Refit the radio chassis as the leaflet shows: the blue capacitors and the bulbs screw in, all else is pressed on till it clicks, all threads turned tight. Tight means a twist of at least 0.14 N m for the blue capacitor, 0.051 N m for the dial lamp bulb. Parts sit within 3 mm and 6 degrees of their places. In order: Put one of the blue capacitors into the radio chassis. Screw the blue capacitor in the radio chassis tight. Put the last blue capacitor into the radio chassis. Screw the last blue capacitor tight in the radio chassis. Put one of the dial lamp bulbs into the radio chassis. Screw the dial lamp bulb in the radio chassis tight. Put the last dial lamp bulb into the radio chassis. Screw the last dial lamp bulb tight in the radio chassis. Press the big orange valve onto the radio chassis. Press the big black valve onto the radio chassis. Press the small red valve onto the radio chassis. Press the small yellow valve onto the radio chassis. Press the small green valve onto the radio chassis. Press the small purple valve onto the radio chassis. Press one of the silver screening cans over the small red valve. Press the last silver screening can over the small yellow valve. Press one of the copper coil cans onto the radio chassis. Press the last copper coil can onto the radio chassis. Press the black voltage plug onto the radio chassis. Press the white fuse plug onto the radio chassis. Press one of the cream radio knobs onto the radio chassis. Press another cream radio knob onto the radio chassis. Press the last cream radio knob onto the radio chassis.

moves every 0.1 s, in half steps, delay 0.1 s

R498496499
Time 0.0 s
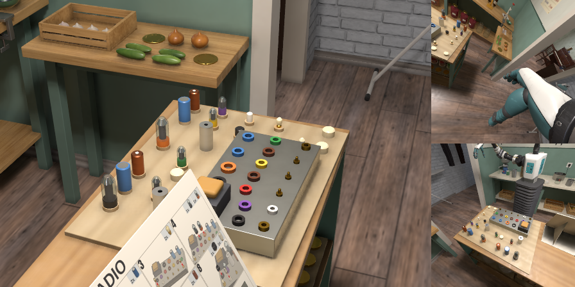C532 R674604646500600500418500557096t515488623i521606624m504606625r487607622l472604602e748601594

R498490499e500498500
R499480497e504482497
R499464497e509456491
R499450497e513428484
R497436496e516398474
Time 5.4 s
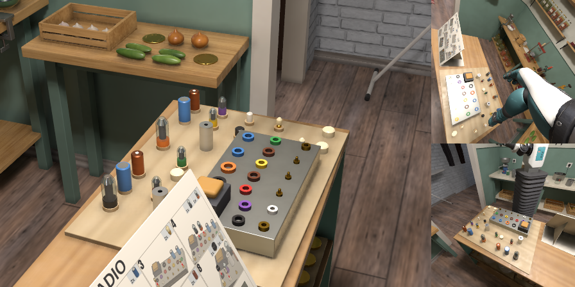C532 R534571568500600500408500461096t515488623i521606624m504606625r487607622l472604602e624557603

R498498499
R495500502499498502500
R492504503501496503500
R488506505500494504500
R486508509500494504500
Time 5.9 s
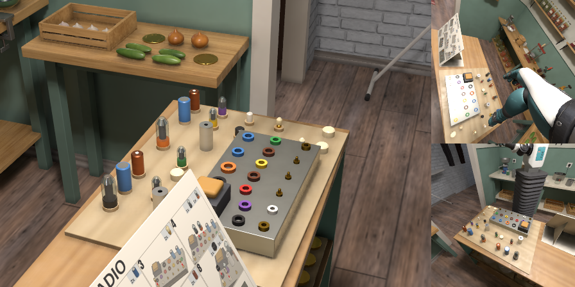C532 R533572569499600500409499460096t515488623i521606624m504606625r487607622l472604602e623559603

R482510509500494504500
R480514508500492504500
R478518507501490507500
R473520504500490509500
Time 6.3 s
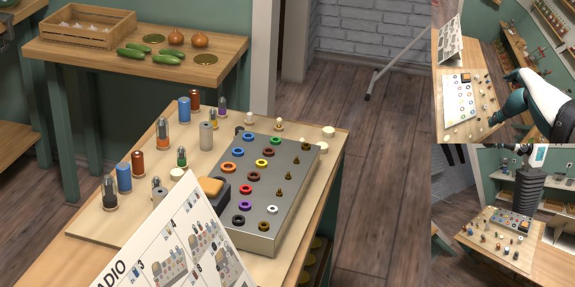C532 R530575571496600499411496455096t515488623i521606624m504606625r487607622l472604602e618570603

R468524501501490507500e461564489
R467528499501488507500e463552485
R466530492501486507500e454564476
R463532485501484507500
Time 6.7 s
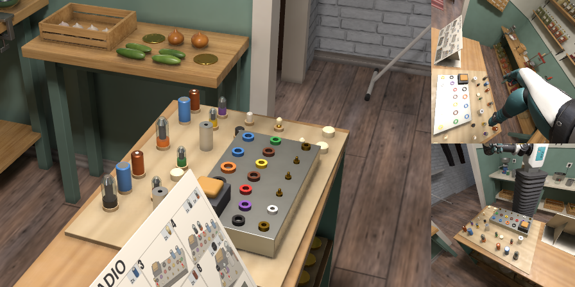C532 R524580572491600499414492449096t515488623i521606624m504606625r487607622l472604602e612579601

R461534480501484507500
R457536469501482507500
R457536462502484505500
R457536448502482505500
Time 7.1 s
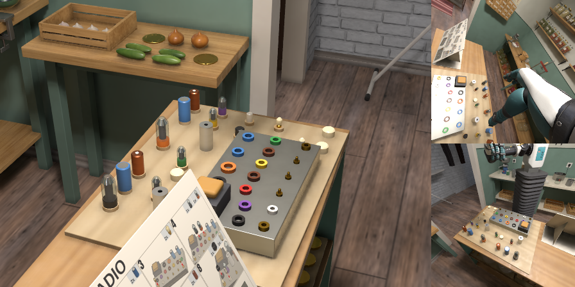C532 R516587569486599497421488440096t515488623i521606624m504606625r487607622l472604602e602591594

R455538439504484505500
R457538431504484505500
R458540420504488502500
R462542413
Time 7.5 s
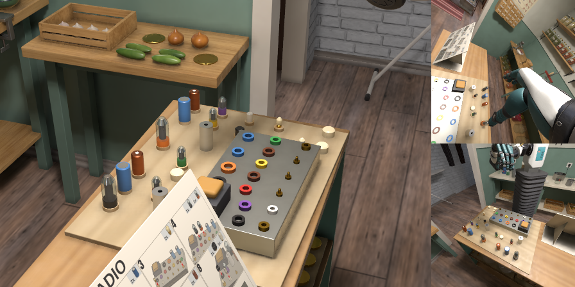C532 R506596556484599497430486430096t515488623i521606624m504606625r487607622l472604602e587605576

R464546405502498496500
R467548402503504495500
R475550400501508494500
R482550399501512494500
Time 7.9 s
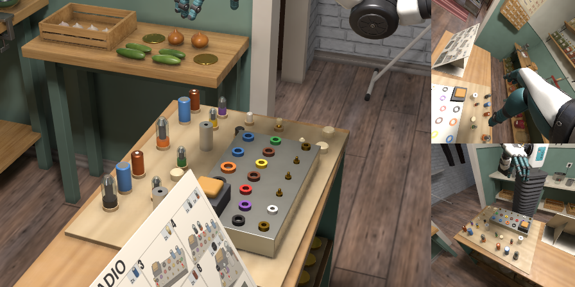C532 R499604540486599498430489429096t515488623i521606624m504606625r487607622l472604602e581611561

R490548398499514493500
R495544401500516491500
R501542402500518491500
R506538406501518494500
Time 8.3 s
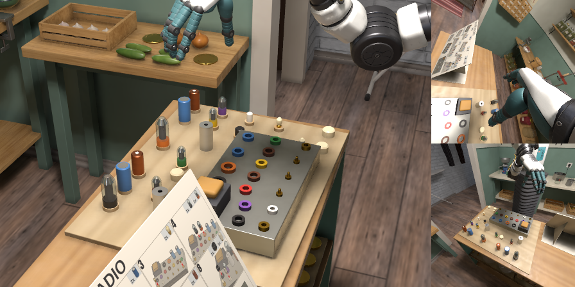C532 R496616519492600499422493437096t515488623i521606624m504606625r487607622l472604602e578620537

R511534409501516494500
R514528415500514496500
R518522422500514496500
R520518427500512496500
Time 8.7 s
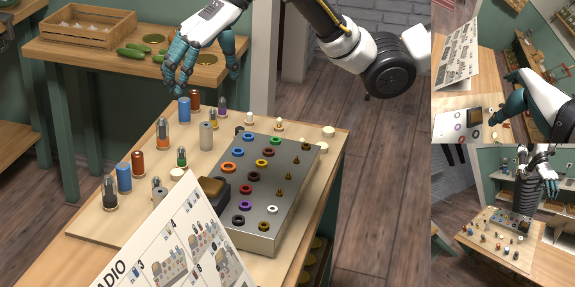C532 R498622501496600500416497446096t515488623i521606624m504606625r487607622l472604602e580625521

R521514432500512496500
R520512440499510497500
R519508449501510498500
R518504455501508498500
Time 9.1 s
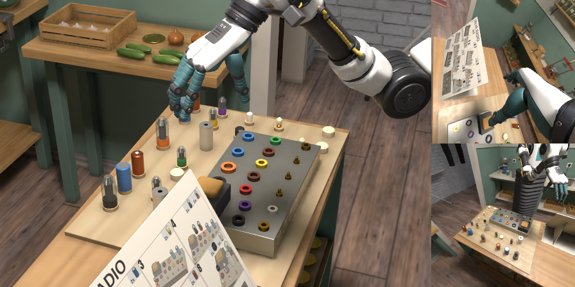C532 R501626489499600500412499453096t515488623i521606624m504606625r487607622l472604602e584627510

R517502464501506498500
R513502471
R509500482500502500500
R508498488500502500500
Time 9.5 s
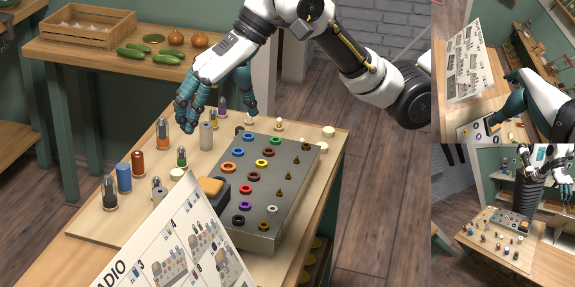C532 R504627483500600500410500456096t515488623i521606624m504606625r487607622l472604602e586628505

hold
R504496497
hold
hold
hold
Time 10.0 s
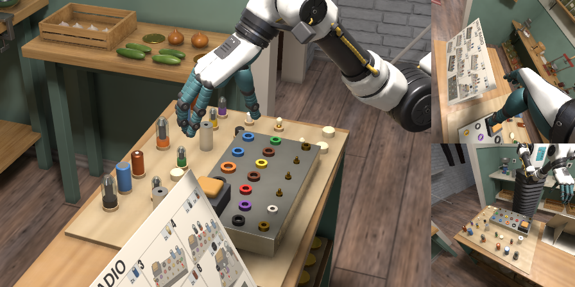C532 R504627482500600500410500457096t515488623i521606624m504606625r487607622l472604602e586628504

hold
hold
R505492498
hold
hold
R505496498
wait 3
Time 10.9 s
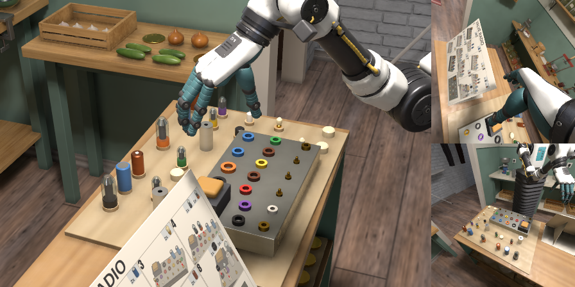C532 R505627482500600500410500457096t515488623i521606624m504606625r487607622l472604602e586628504

Rr500497501
Ri501500500m501500500r500476499l501488505
Ri502500500m502500500r501442481l504457504
Ri502500500r502440455l507437481
Rr503462450l506450456
Rr501489465l503478457
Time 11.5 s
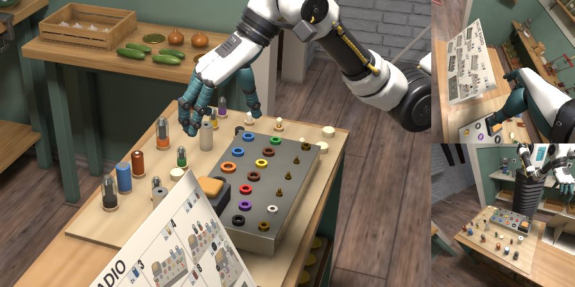C532 R505627482500600500410500457096t515488623i523605624m506606625r489543591l477548597e586628504

Rr501499486l500498476
Rr500500495l500501494
Rl501500498 B501500499
Rl501500498 B506498494
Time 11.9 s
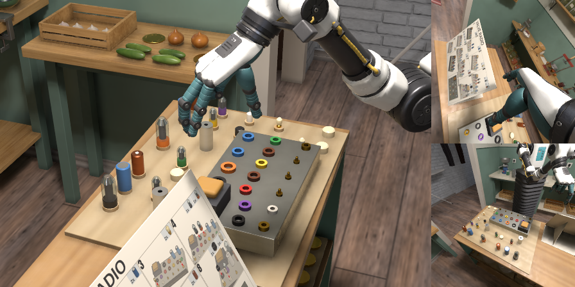C532 R505627482500600500410500457096t515488623i523606624m506606625r490540567l478538562e586628504

Rr500501499 B513494484
B522490473
B530487464
Rl500501499 B536484457
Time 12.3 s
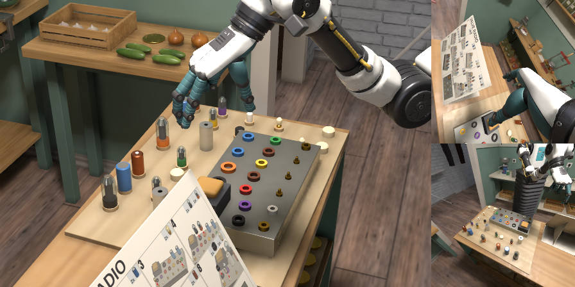C532 R499626491499600500408499462096t515488623i523606624m506606625r490540566l479538560e578628510

B540481451
R499498497 B543480448
B544480446
B543480447
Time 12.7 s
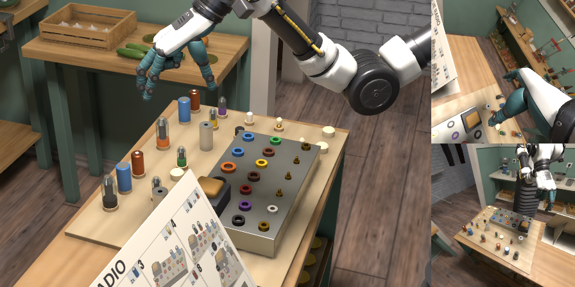C532 R483627512500600500404500473096t515488623i523606624m506606625r490541566l479539560e568628520

B541482451
B536484457
B530487464
B521490473
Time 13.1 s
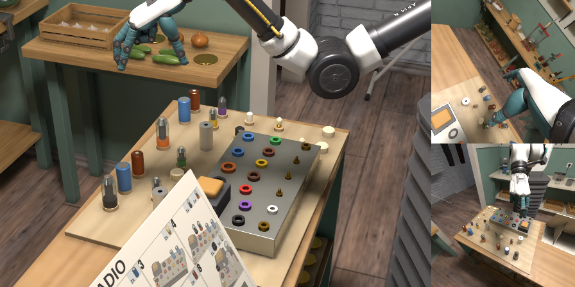C532 R469627542500600500401500489096t515488623i523606624m506606625r490541566l479539560e553628538

B513494484
hold
hold
hold
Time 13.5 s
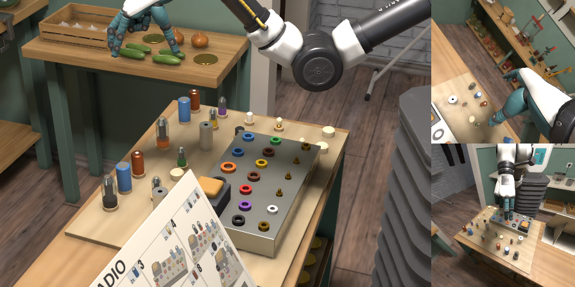C532 R467627551500600500400500493096t515488623i523606624m506606625r490541566l479539560e551628541

hold
hold
hold
hold
